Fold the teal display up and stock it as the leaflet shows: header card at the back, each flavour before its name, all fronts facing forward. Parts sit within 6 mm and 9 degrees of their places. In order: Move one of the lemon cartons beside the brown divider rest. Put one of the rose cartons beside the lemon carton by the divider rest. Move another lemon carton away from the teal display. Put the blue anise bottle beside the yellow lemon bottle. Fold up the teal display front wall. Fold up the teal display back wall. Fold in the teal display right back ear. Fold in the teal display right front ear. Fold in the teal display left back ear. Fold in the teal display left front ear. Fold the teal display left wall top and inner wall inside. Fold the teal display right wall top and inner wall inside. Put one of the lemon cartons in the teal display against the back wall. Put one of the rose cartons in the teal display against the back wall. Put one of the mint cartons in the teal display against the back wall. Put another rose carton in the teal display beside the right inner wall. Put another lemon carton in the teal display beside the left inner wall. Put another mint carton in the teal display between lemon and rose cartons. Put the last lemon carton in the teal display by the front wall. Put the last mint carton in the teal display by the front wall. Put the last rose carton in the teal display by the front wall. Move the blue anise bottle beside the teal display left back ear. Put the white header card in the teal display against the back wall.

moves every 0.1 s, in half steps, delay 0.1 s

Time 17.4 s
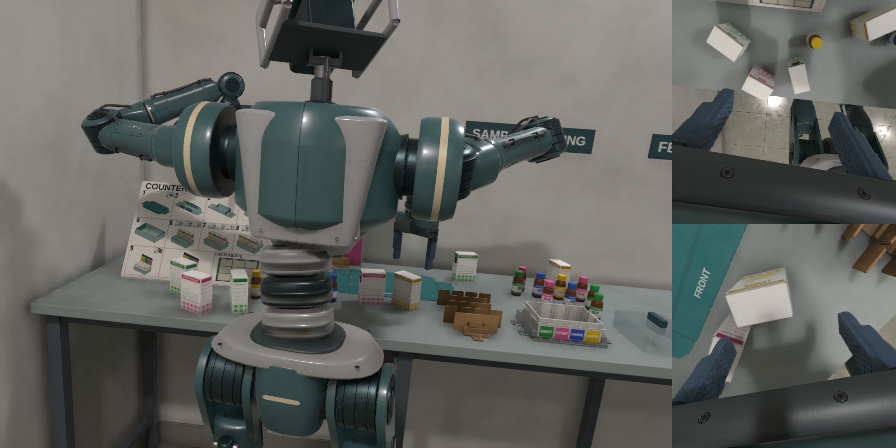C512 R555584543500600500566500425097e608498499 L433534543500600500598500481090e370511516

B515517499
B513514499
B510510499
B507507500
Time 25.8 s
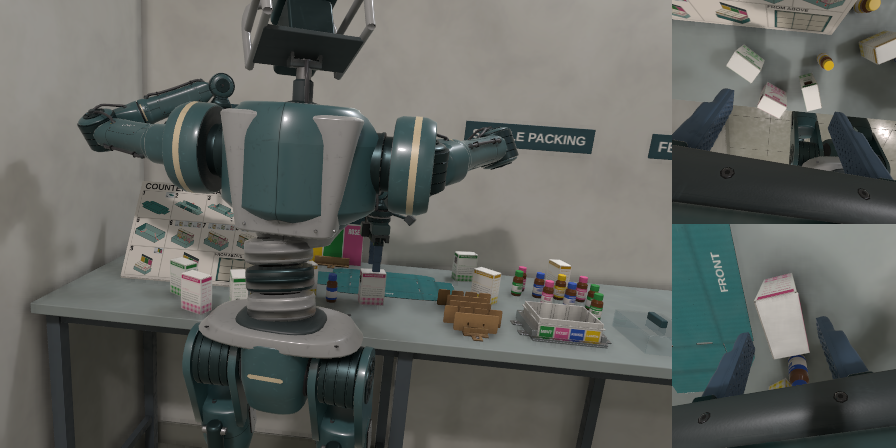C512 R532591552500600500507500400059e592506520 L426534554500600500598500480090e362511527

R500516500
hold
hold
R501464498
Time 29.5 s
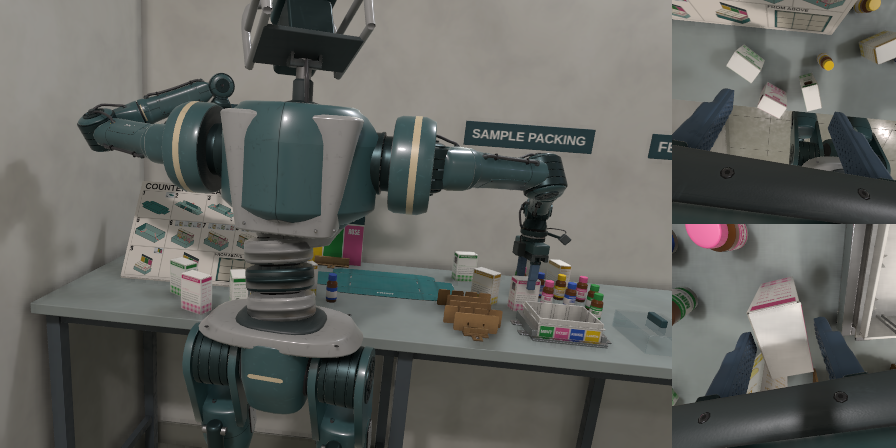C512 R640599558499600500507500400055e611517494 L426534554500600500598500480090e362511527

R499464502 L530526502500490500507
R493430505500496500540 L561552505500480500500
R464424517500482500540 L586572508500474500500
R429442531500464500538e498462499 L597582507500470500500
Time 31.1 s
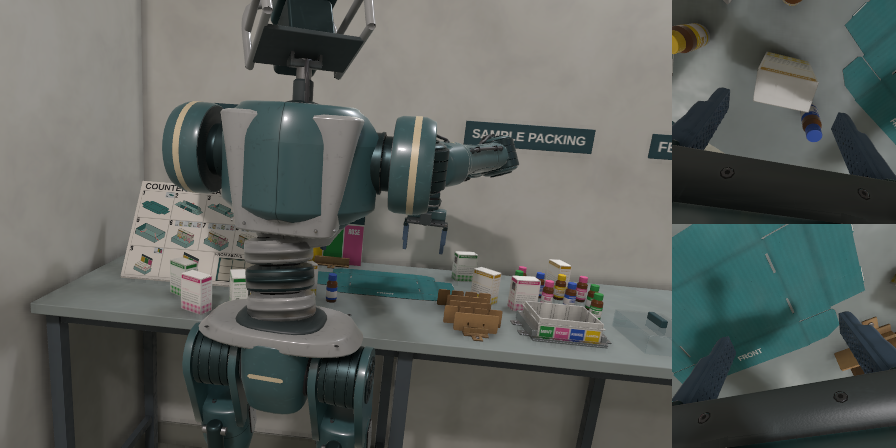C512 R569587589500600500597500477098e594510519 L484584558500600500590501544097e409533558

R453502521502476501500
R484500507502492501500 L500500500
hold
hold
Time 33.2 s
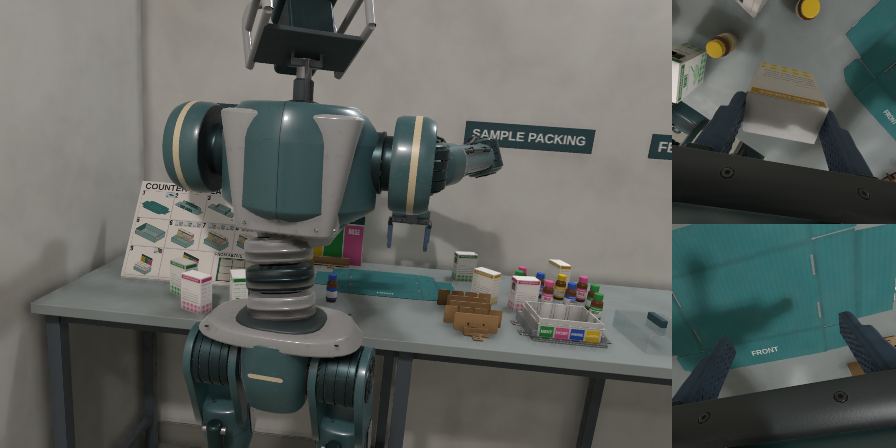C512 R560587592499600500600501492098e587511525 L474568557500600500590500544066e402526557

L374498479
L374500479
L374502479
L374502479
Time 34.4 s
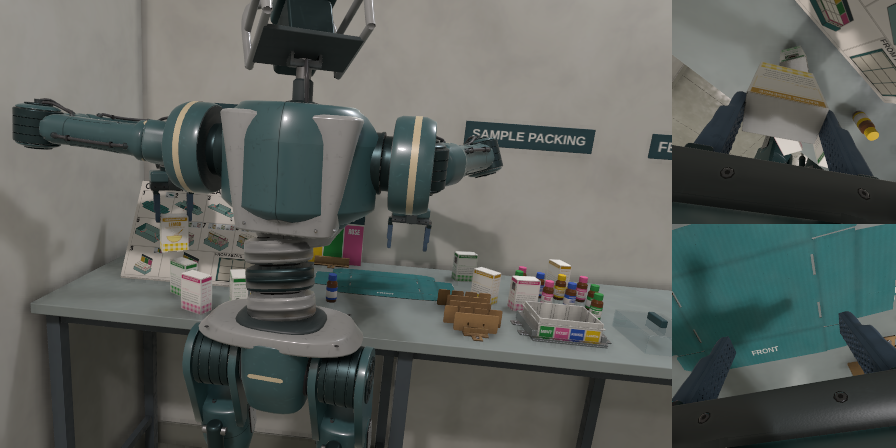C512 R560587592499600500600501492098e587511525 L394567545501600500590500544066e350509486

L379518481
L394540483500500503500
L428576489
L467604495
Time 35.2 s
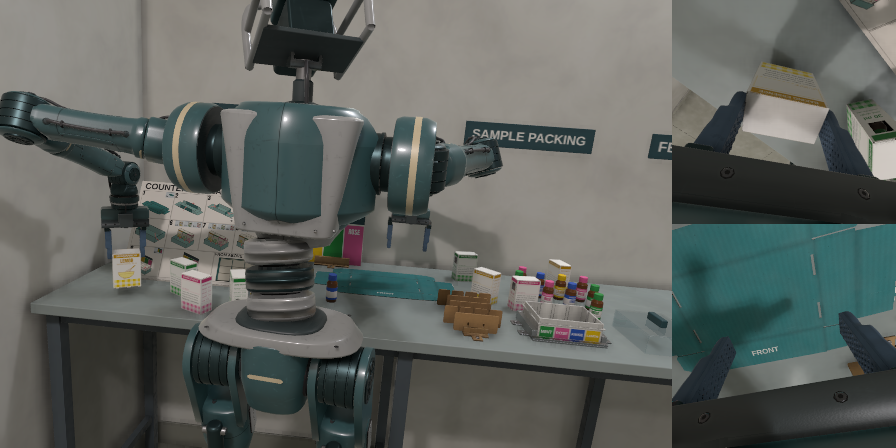C512 R560587592499600500600501492098e587511525 L368594540500600499590501544066e351505474

L500520500500498500500
L502512501500498500517
hold
L500498500
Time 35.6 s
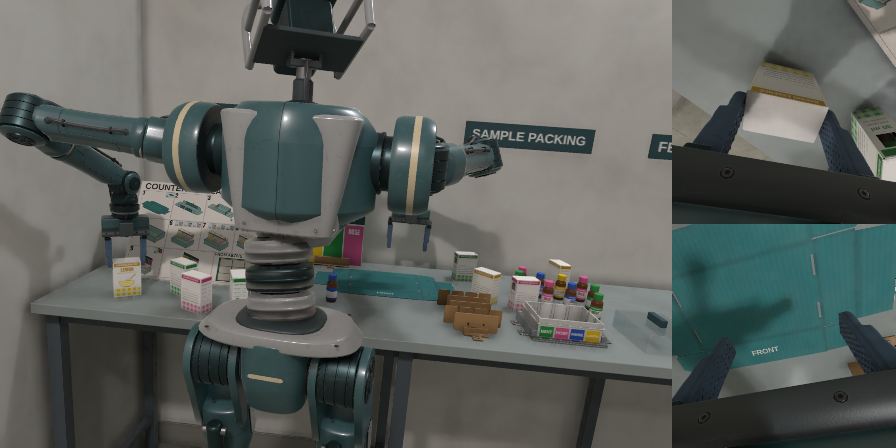C512 R560587592499600500600501492098e587511525 L368598540500600499589501545067e351506477

hold
hold
hold
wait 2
L500466500
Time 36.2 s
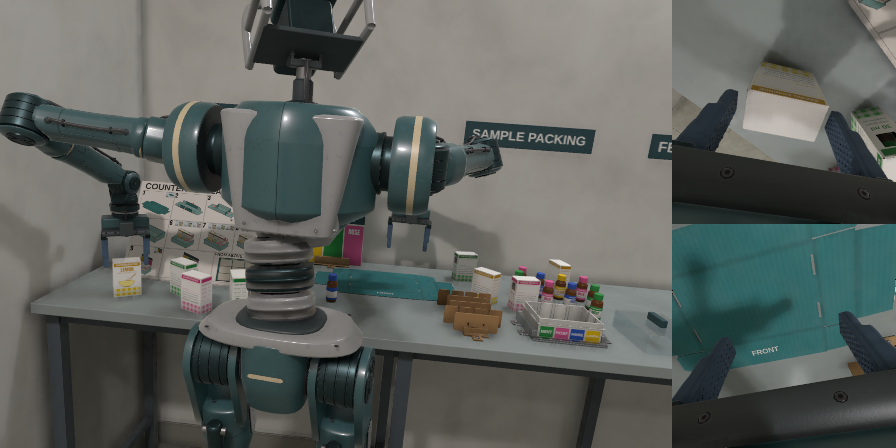C512 R560587592499600500600501492098e587511525 L368598540500600500589501545083e351506477

L507434501500502500470
L540426503500506500500
L574440506500508500500
L601466508498512499500e494518532
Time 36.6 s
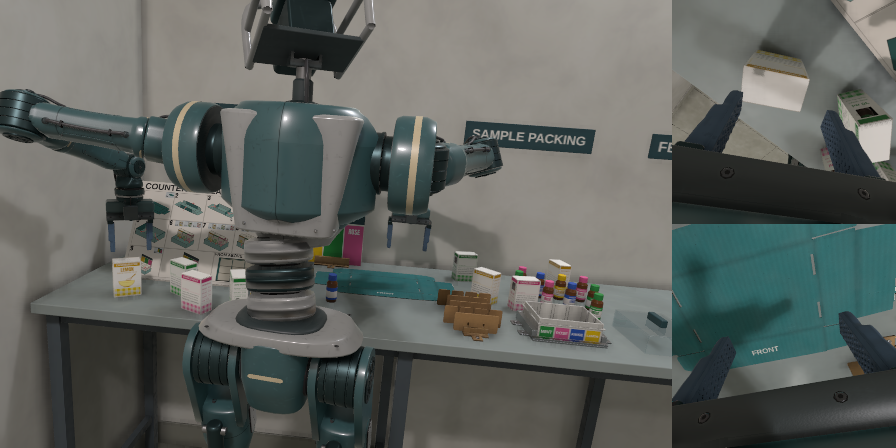C512 R560587592499600500600501492098e587511525 L374586541500600500590500543070e351505474

L618492509498514499500
L624504509498514499500
L625506507500514500500
L624506509500514500500
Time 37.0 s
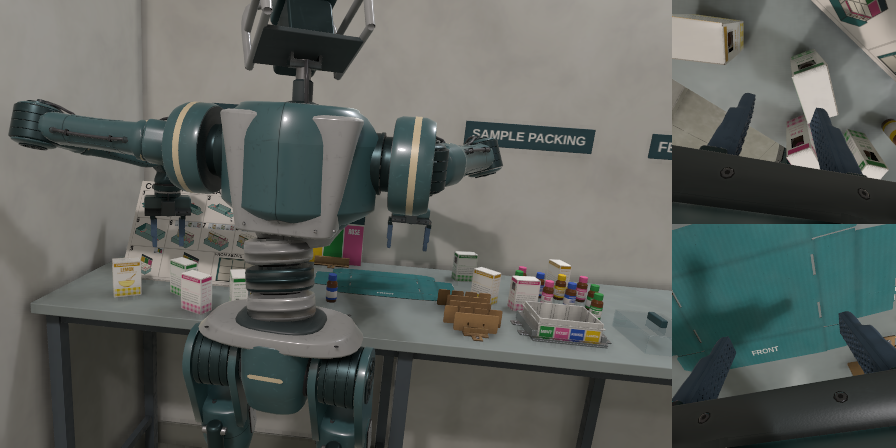C512 R560587592499600500600501492098e587511525 L395583542500600500594501535053e350509485

L624506509498514499500
L624506509498514499500
L624506509498516499500e555546636
L624504509501516498500e568538632
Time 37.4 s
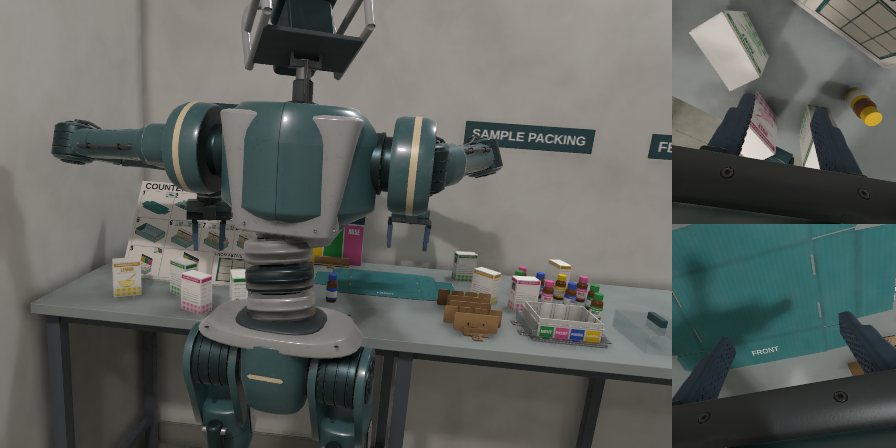C512 R560587592499600500600501492098e587511525 L424585544499600499597501524053e355518511

L623504510501514498500
L624506509498514499500
L624506509498514499500
L624504509500514500500
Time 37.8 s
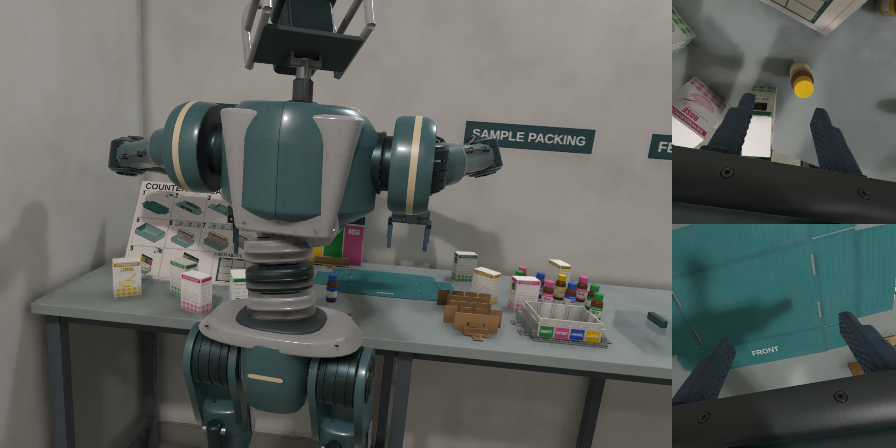C512 R560587592499600500600501492098e587511525 L450585547499600499599501513053e373527538

L624504509501516498500
L626504510500516497500e624516561
L624506509500514497500e624510549
L624504509501514498500
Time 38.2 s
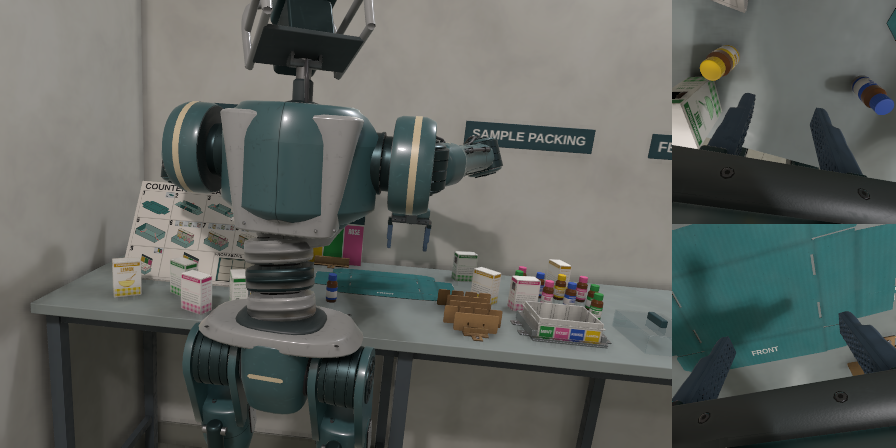C512 R560587592499600500600501492098e587511525 L477586549499600499600501503053e398533554

L621504509501514498500
L608504509501514498500
L586504508500512497500
L549502505
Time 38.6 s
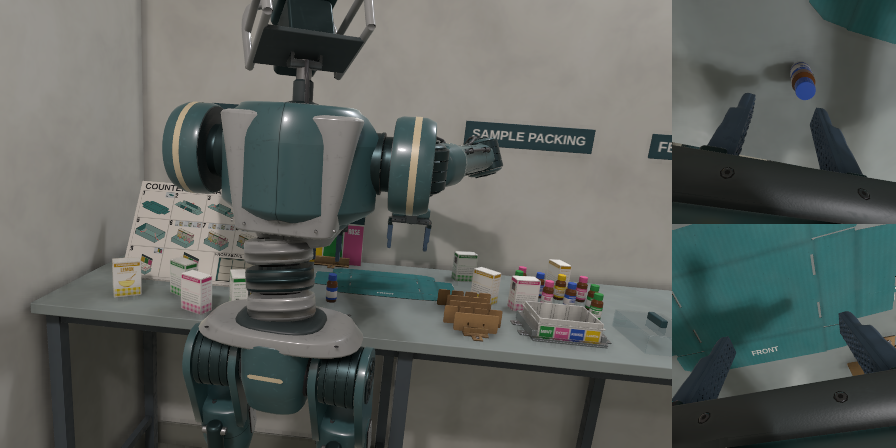C512 R560587592499600500600501492098e587511525 L501587550499600500600501493053e424534560

L517500502
L502500501
L500500500500500500500
hold
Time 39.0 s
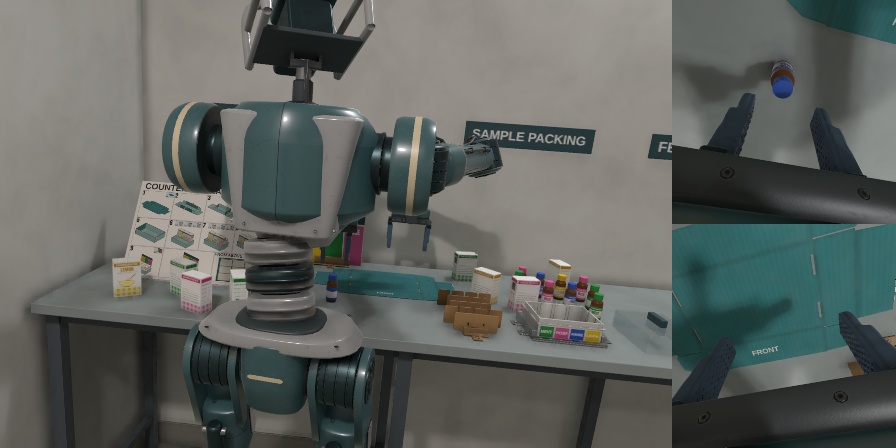C512 R560587592499600500600501492098e587511525 L505587550500600500600500491053e430535560

L500504500500500500494
L497528503
L495552503502500501494
L495562503
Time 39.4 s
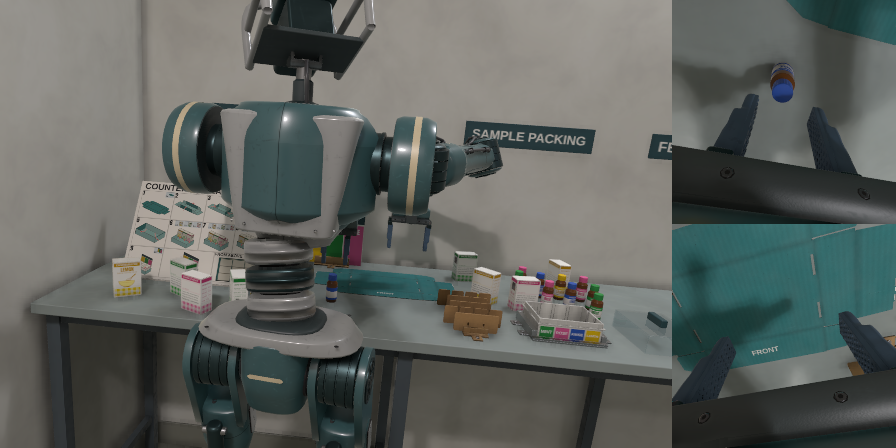C512 R560587592499600500600501492098e587511525 L505591551500600500600500491044e430536559

L499556502500500500477e498520493
L500536500
L500514500
hold
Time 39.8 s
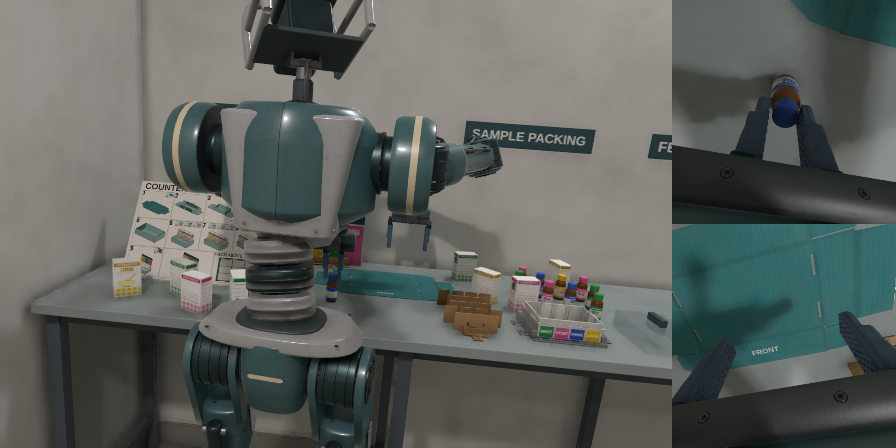C512 R560587592499600500600501492098e587511525 L504601551499600500600501491023e429540558

hold
L496480507
L492462519
L477466546
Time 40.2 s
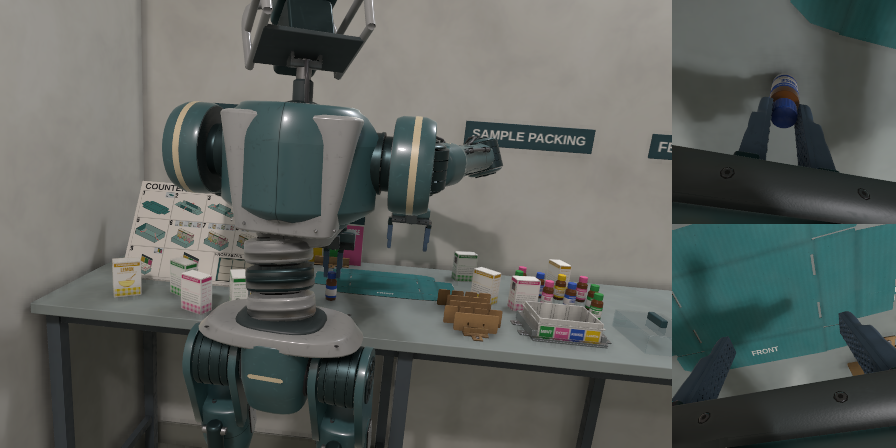C512 R560587592499600500600501492098e587511525 L504598552500600500600500491022e429540558

L462484572
L450496592501500498500
L447498599
L445496601
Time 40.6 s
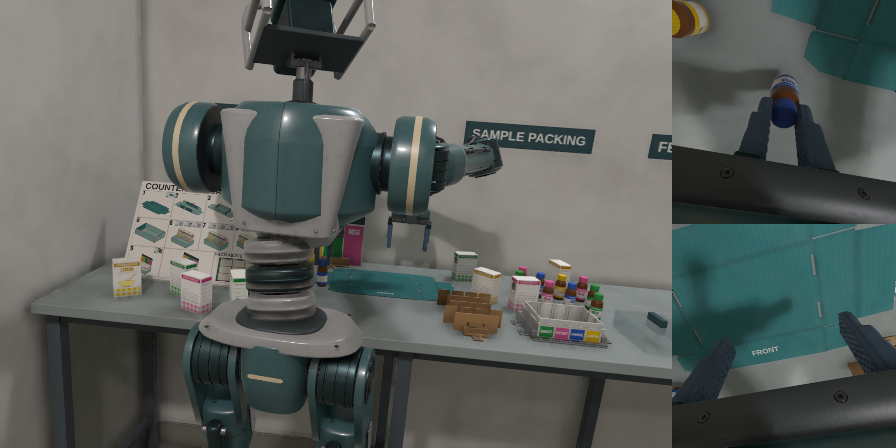C512 R560587592499600500600501492098e587511525 L495595567500600500600500491022e422536559

L447496602e475480502
L448496598e482480503
L452500590
L465516565
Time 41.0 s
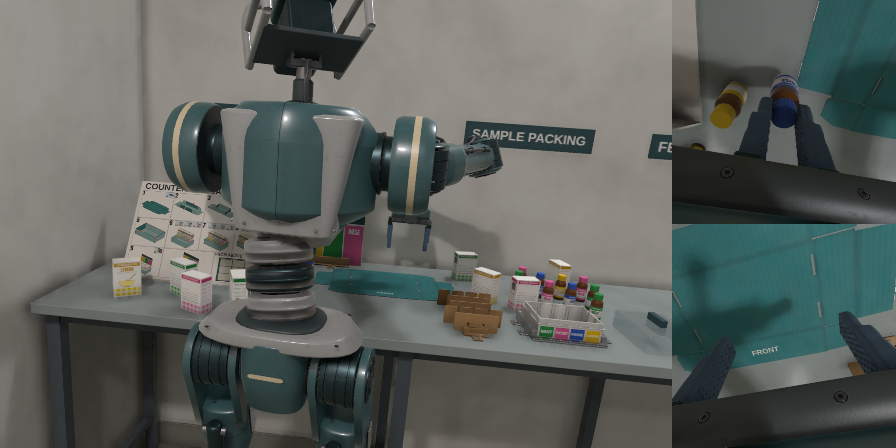C512 R560587592499600500600501492098e587511525 L484594588500600500600500491022e415532559

L480530538
L493532515
L499522504
L500514500
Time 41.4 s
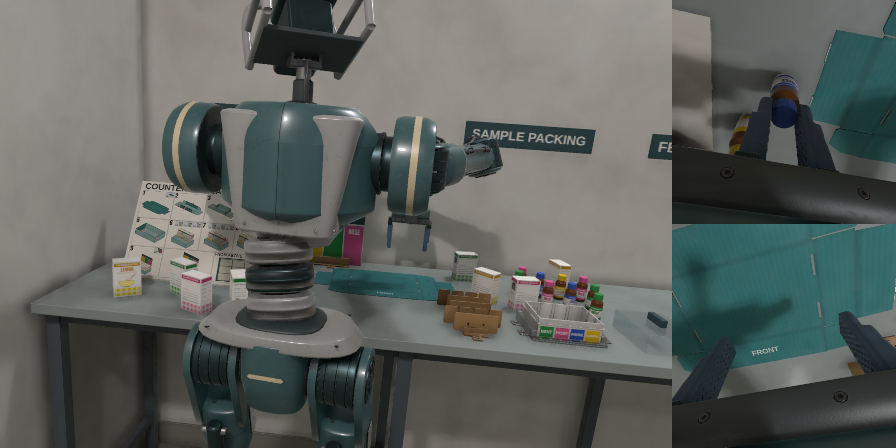C512 R560587592499600500600501492098e587511525 L480599596500600500600500491022e415534559

L500510500502500501517
hold
hold
hold
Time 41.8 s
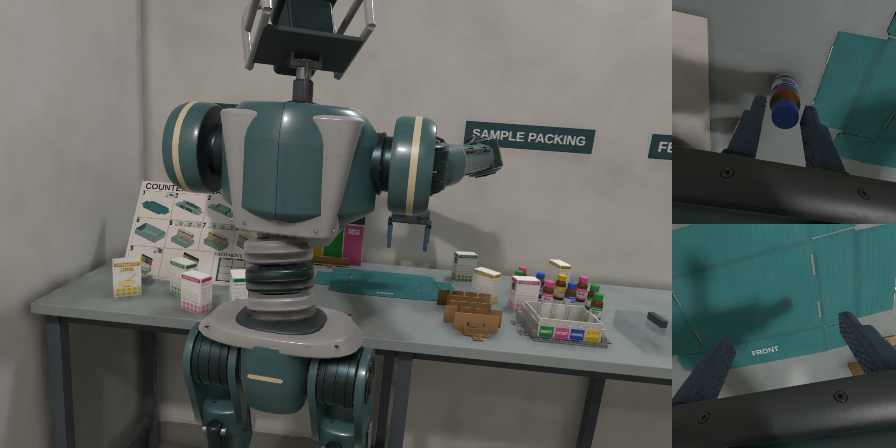C512 R560587592499600500600501492098e587511525 L481601596499600500600501491038e416535559

hold
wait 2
L500466500
L503434497
L520414483497494500500
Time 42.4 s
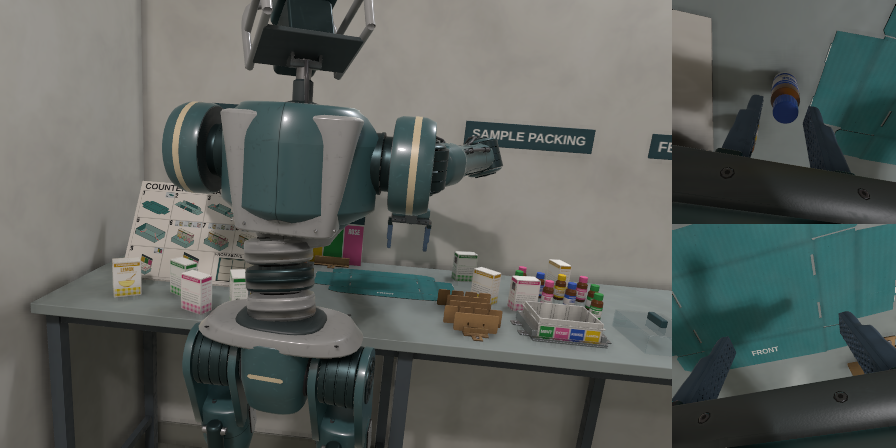C512 R560587592499600500600501492098e587511525 L480596596499600501600501491039e415534559

L540420466492486501461e521466510
L565450445489476501500e543476511
L584486430487468502500
L592508421486466504500
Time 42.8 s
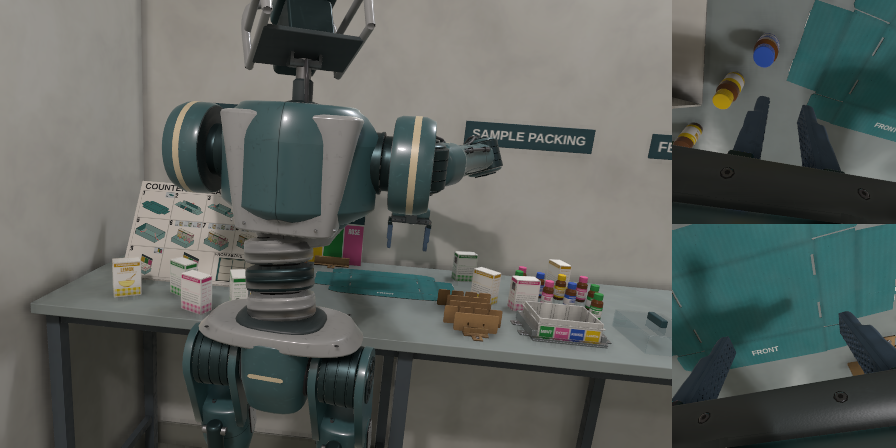C512 R560587592499600500600501492098e587511525 L490583587499600495600501504024e419527561

L593510422485466505500
L590508422486466507500
L590508422488466505500
L580508431488470505500
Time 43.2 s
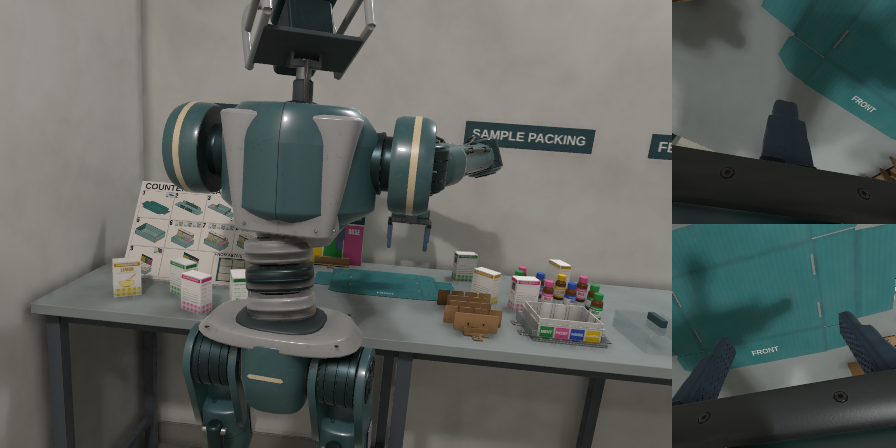C512 R560587592499600500600501492098e587511525 L510585570498599485596506528000e436531560

L565506445490476505500
L537504469495486503500
hold
hold
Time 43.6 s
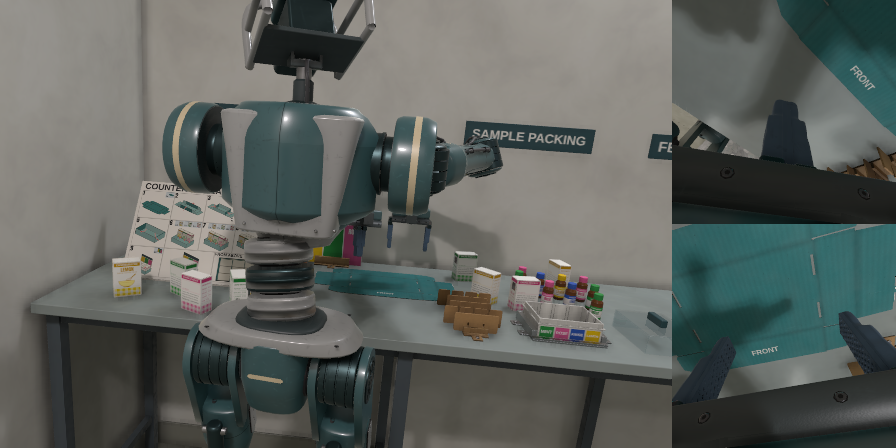C512 R560587592499600500600501492098e587511525 L521586561497598480590511541000e448534557

hold
R502534501 L497534500510500498500e492506501
R502568501 L497570500518500497500
R499596502 L494598500520500498500
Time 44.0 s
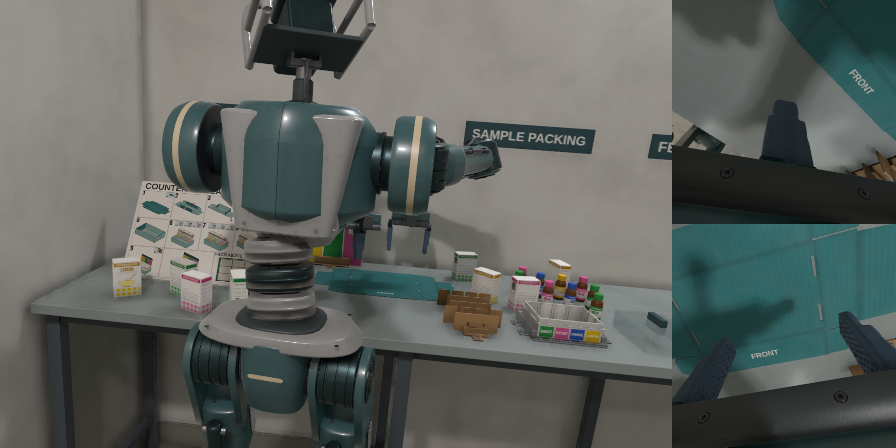C512 R560592592499600500600501492098e587512525 L521591561498599484590508542000e447534557

R499602502 L496604499516500500500
R500588500 L497588500508500499500
R500566500 L500566500
R500550500 L500552500
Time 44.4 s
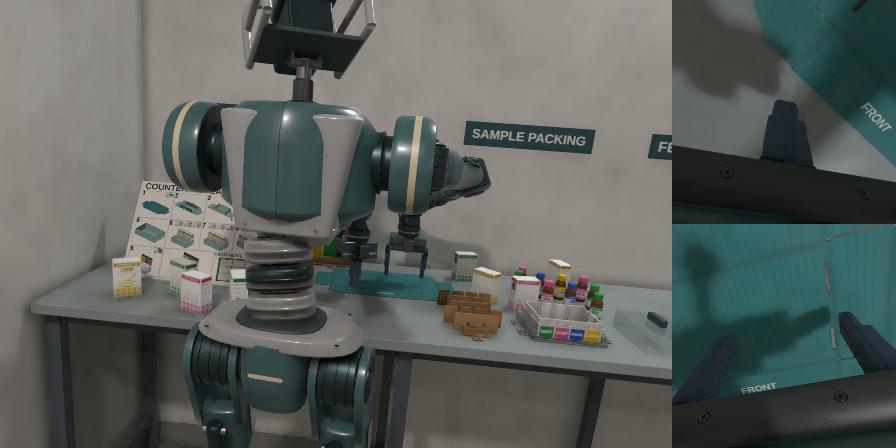C512 R560611593499600500600501492098e582524527 L520610561499600493590504543000e447543554

R498542499 L498542499
R500526500 L500526500
Le502498501
hold
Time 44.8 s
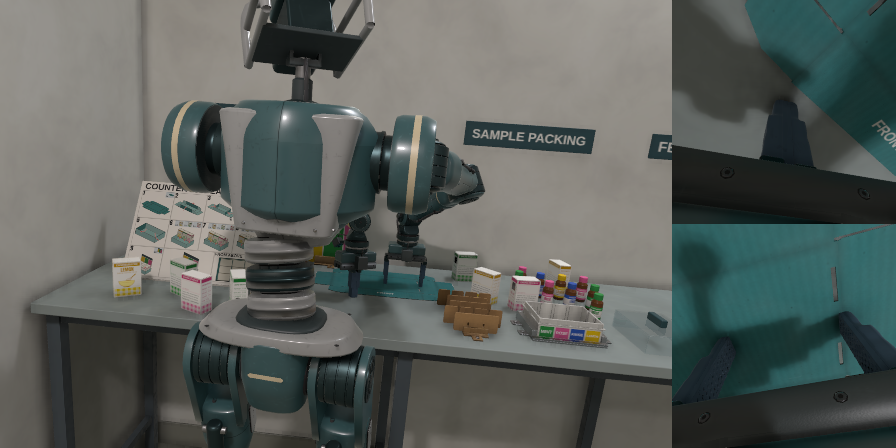C512 R560616593500600501600500492098e580528528 L520616561499600493590503542000e448546552

hold
R498516499500498500500 L501506508
R500518500498498499500 L501502517
L501502527
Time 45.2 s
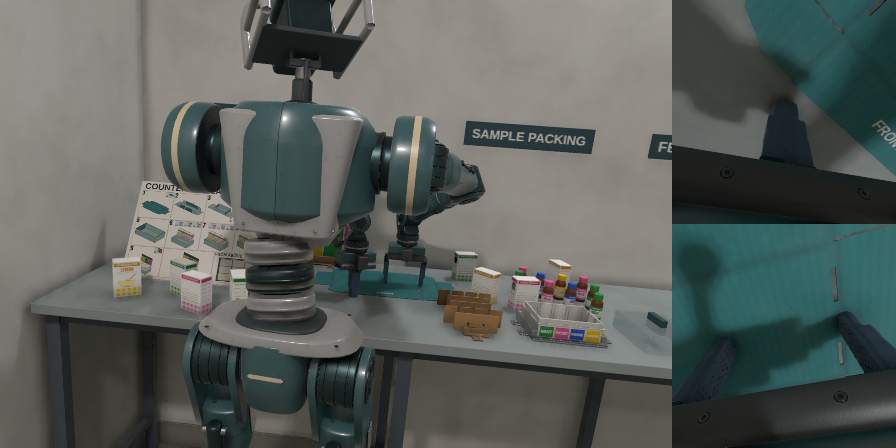C512 R560616593500600501600500492098e580528528 L520616561499600493591504542000e448546553

L501502527
L500500521
L500496513
L501490511
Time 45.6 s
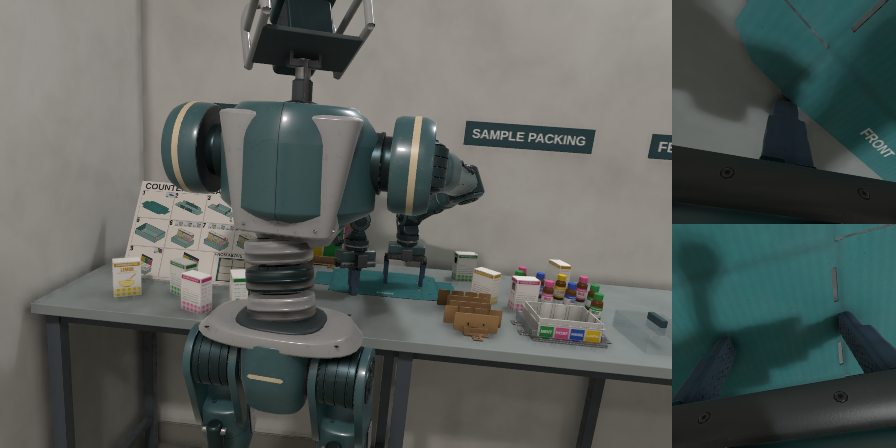C512 R560616593500600500600500492098e579529528 L520616565499600492591504542000e449545553

R500518497 L501484511
L501480511
L502476513
R500518494498498499500 L501476514
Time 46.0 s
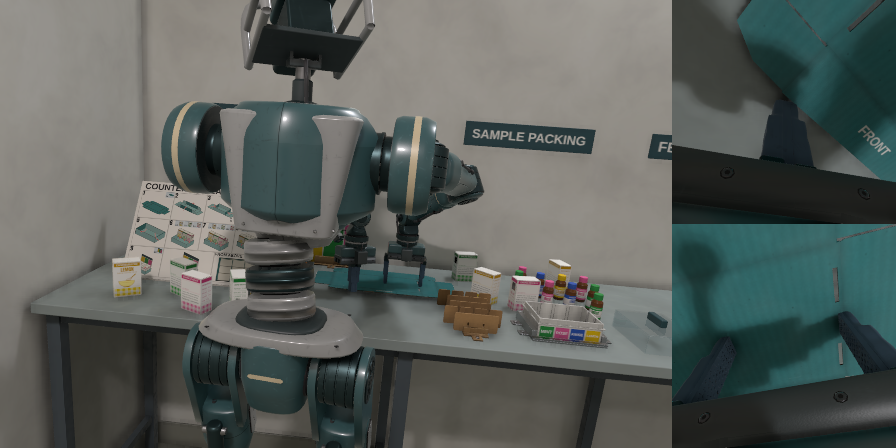C512 R560616593500600501600500491098e579529529 L520613566499600492591504542000e448544553

L502480513
L501492493
L499510470
L498528472
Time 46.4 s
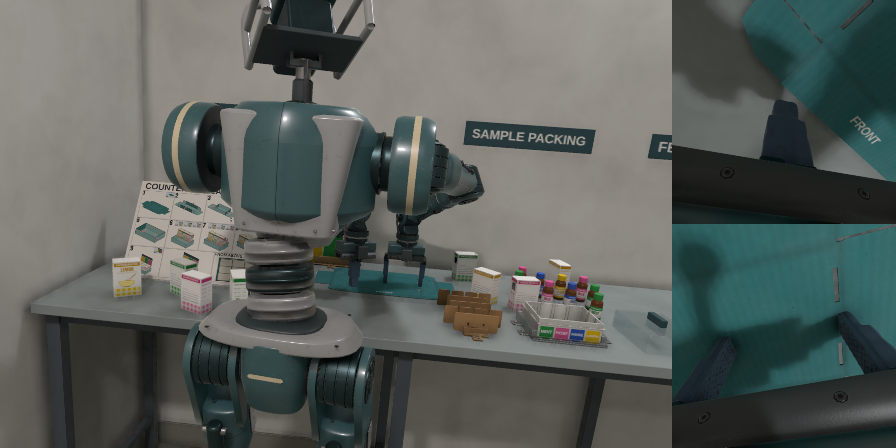C512 R560616593500600501600500491097e579528528 L520611565499600493591504542000e448543554

L499536492
L503526515
L501510533
L501496530
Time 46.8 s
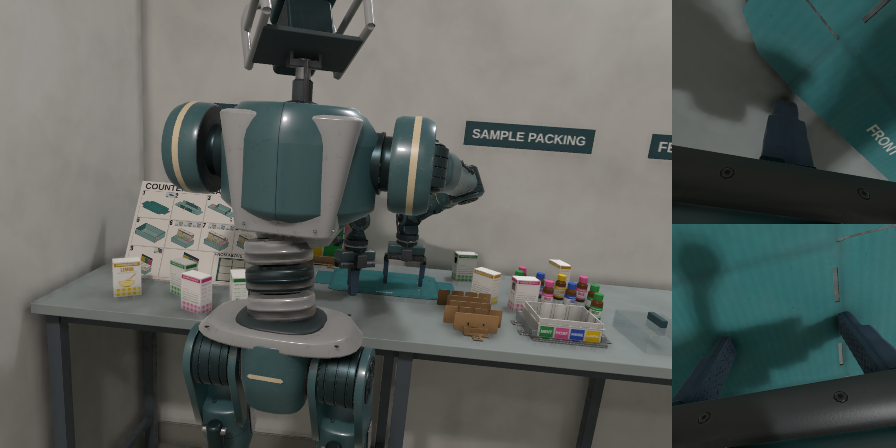C512 R560616593500600501600500491097e579528528 L519616565499600493590504542000e448546553

L501488517e503486505
L503482515
L503478515
L504474517
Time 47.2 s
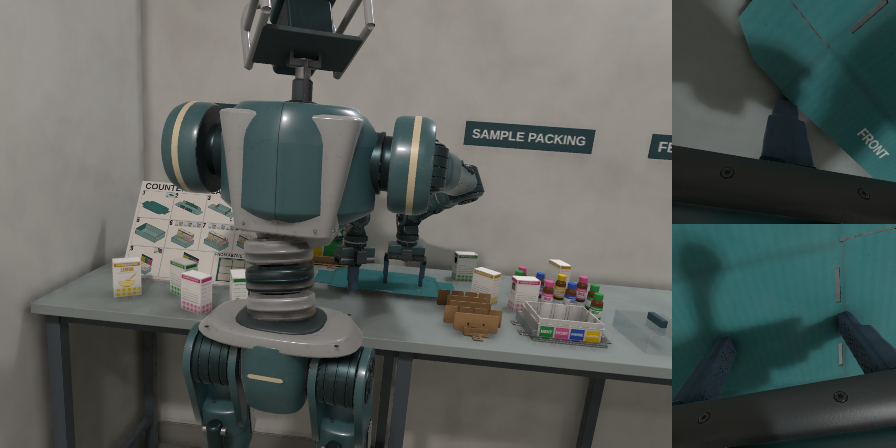C512 R560616594500600501600500491098e579528528 L519614567499600492591505542000e449544553

L505472522
L505474531
L504476538504500495500
L507482548506498484500
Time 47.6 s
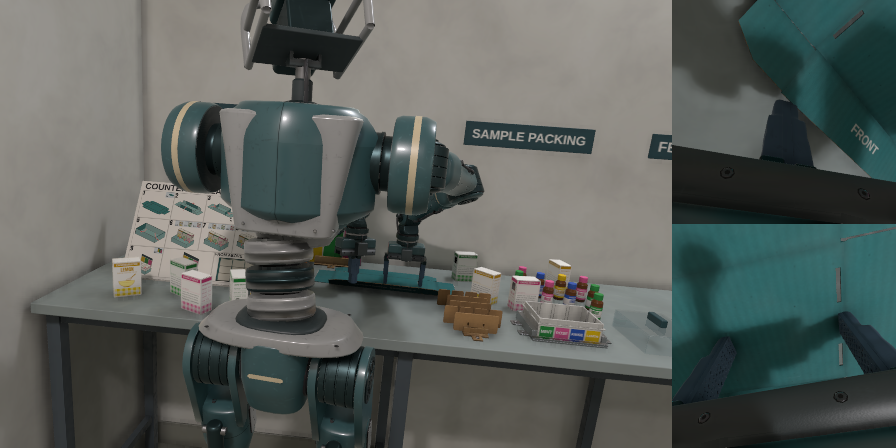C512 R560616594500600501600500491097e579528528 L520608571499600492591505542000e449541554

L504492556508498470500
L505506559508496462500
L501516554509498465500
L502518544506498474500
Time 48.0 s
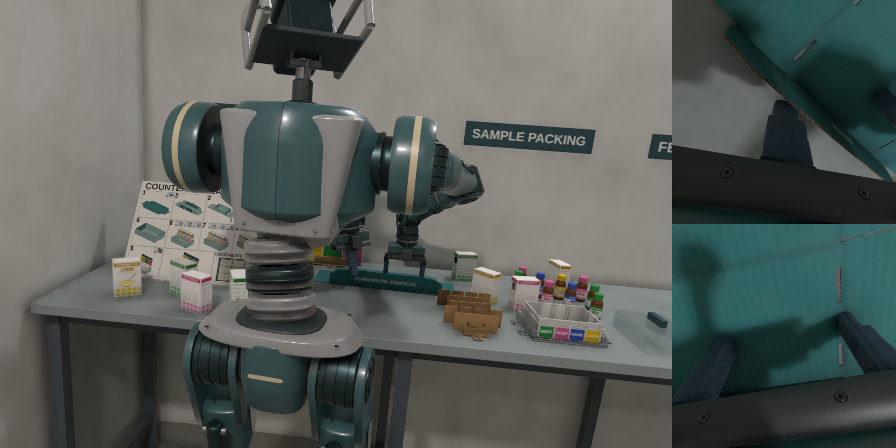C512 R560616594500600501600500491097e579528528 L521606581520598496589484543000e442542556

L500520534503498481500
L500516521
R501514493497498500477 L497504510e497494503
R501488493 L490472499500500503500
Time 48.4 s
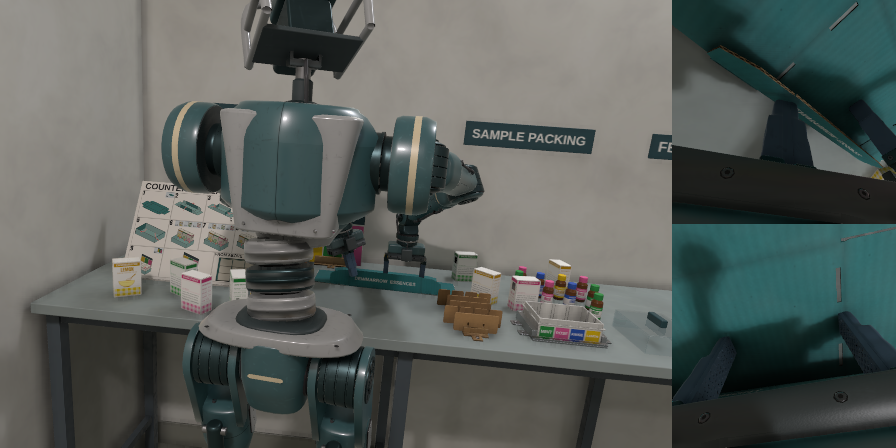C512 R560616594500600501600500491097e579528528 L521609586531595498586473543000e437546555

R498458493497500500500e515466497 L480440493502502507540
R494432495500512500500e522448493 L463414484502504507540
R488430490502528501500e525448490 L446402480502508507540
R482450482500552503500 L429398476503512508540
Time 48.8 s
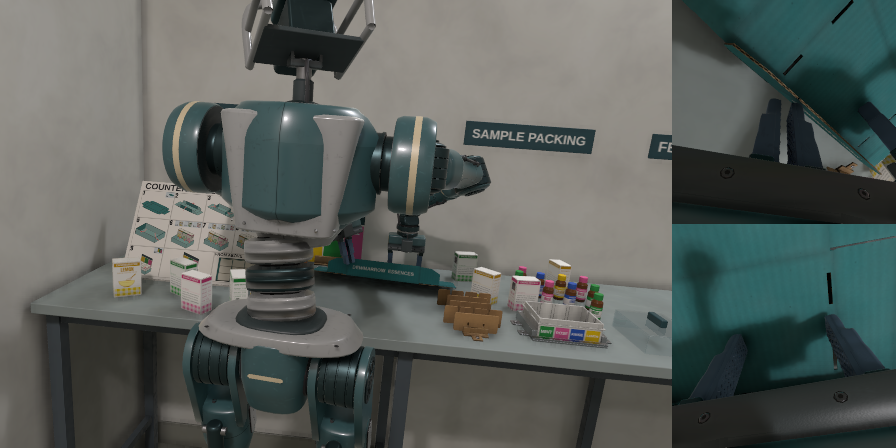C512 R559607592500600500599500485074e582523528 L515596584527596498588476541012e432540558

R477474475499572502500 L417406471503516508540
R472488471497584500500 L402414466505520510540
R471492472498588499500 L393426461505522510540e403456491
R471494472500590500500 L388430459505522510540e404454483
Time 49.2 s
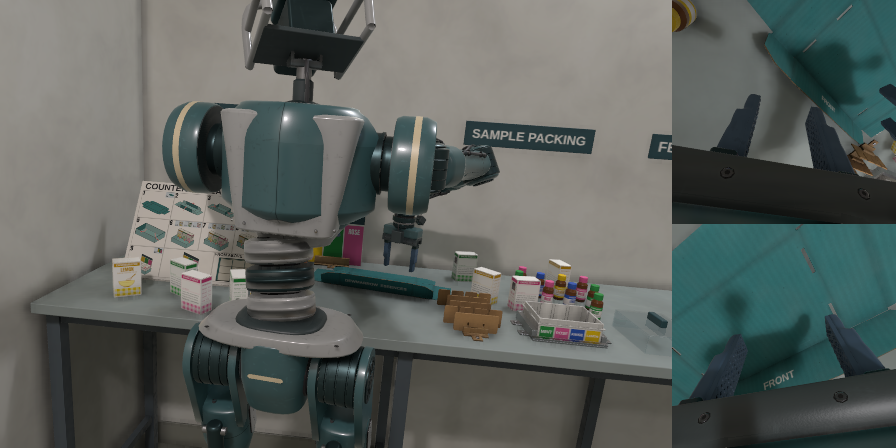C512 R554601587500600500578500438074e586516526 L497577578521598499593480529048e415530560

R471494472499588502500 L388432459504522511537
R471494470499588502500 L388432459504522511500
R472494471499584502500e501482498 L391434462502522510500
R475494476500572500500e500482500 L410446467501518508500
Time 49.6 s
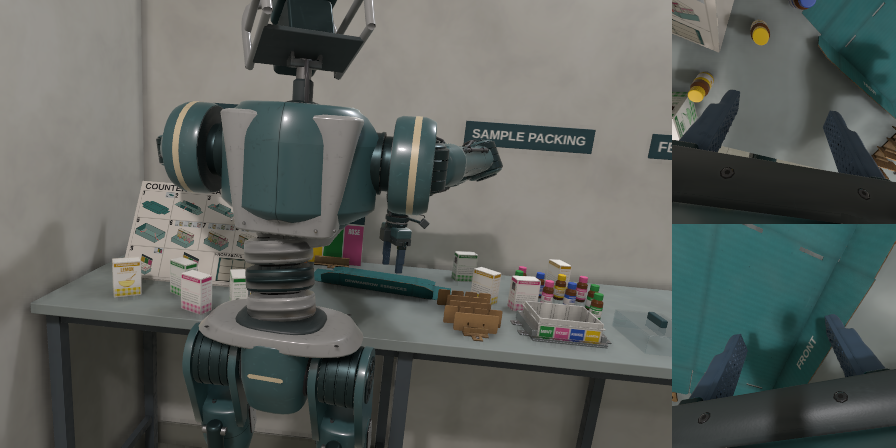C512 R548600581499600500526500403074e587513525 L474563570515599500598486514084e396522555

R480496483500558500500e495484503 L434460475500514506500
R489500491500534500500e496492502 L465480486
R498502496e500502500
L500498500500500503500
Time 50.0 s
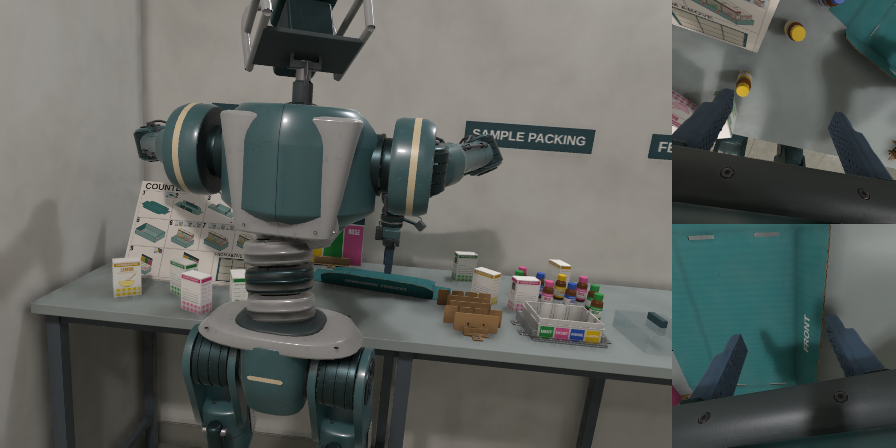C512 R545600578500600501492501400074e586510525 L463557566512599499599488506090e384518549

hold
hold
R481510494500512500500 L499500502
R464520490499526502500
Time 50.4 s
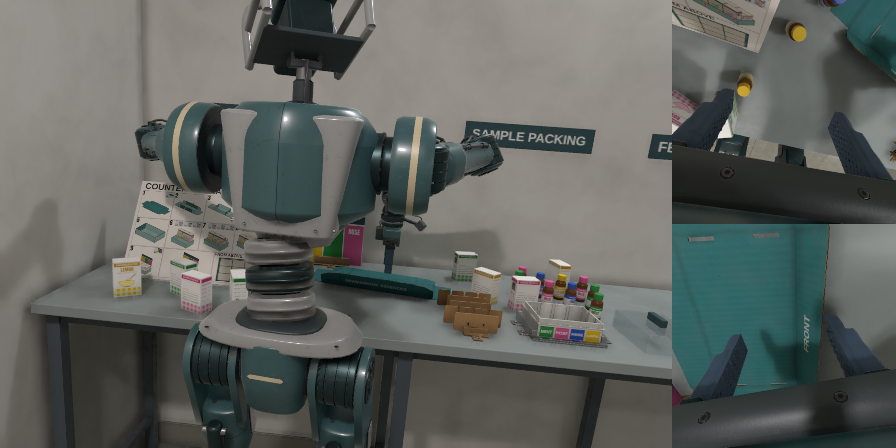C512 R545600578500600501491501400074e587510525 L463556566511599500599489506090e385517549

R462528489499526502500
R474532494500520500500
R485538495
R494540498500504500460
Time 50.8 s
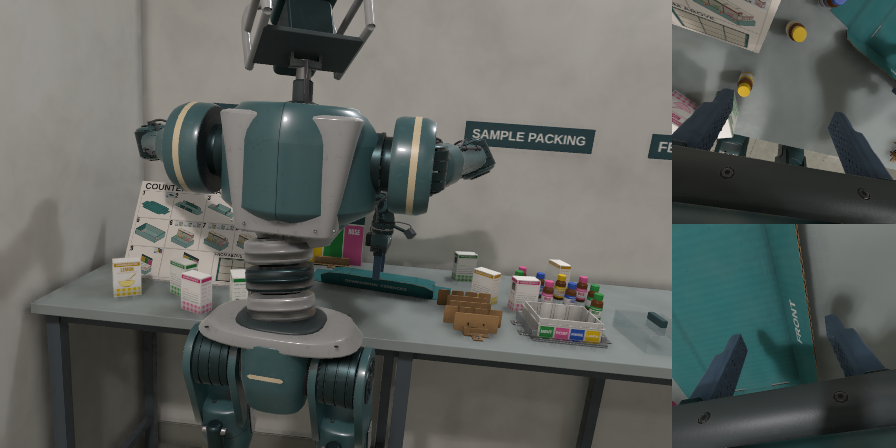C512 R538606576499600500475500403074e583512528 L463556566511599500599489506090e385517549

R500528500500502500460
R500512500500500500460
R500502500500500500460
R500500500500500500460
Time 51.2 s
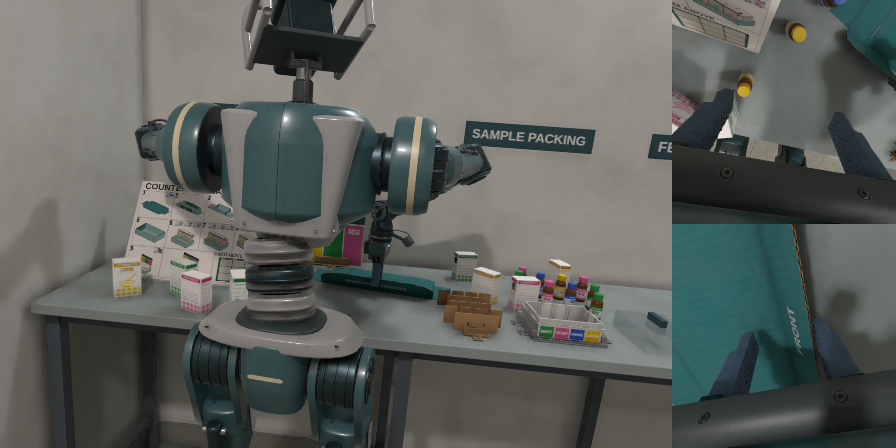C512 R538611576499600500474500403047e581516529 L463556566511599500599489506090e385517549

R500500500500500500460
R502500501500500500466
hold
hold
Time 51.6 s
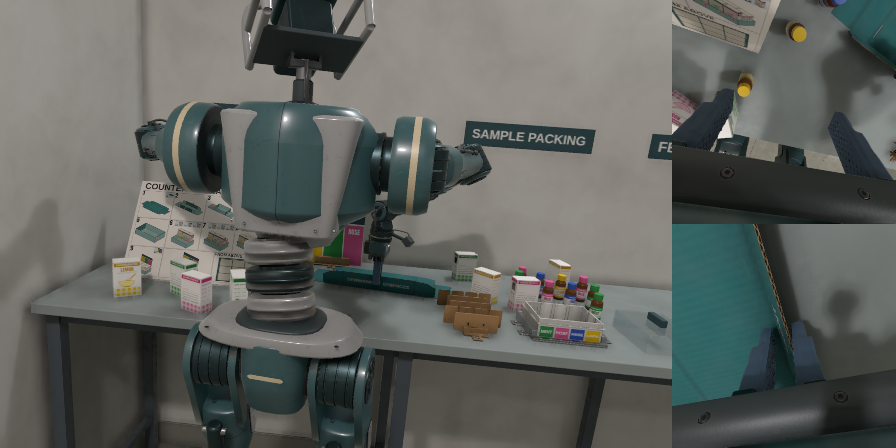C512 R538611576499600500474500403016e581516529 L463556566511599500599489506090e385517549

hold
hold
hold
R500474500503500500500 L471482491500506503500
R498444499508500497500 L440464481502512504500
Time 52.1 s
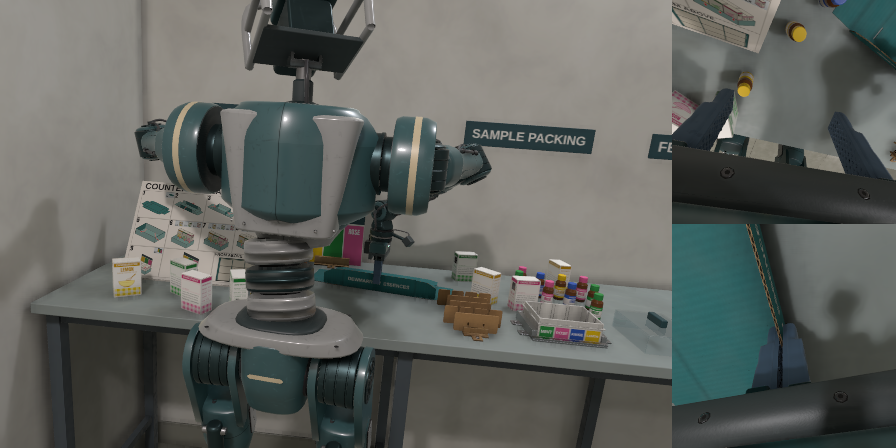C512 R538610576499600500474500404001e581516529 L463556566511599500599489506090e385517549

R498414496526500491500 L414448471502518507500
R496400489544500488500 L402442466501520508500
R498384487556500487500e528404461 L398436465501520508500
R498376487557500486500 L400438467502520510500
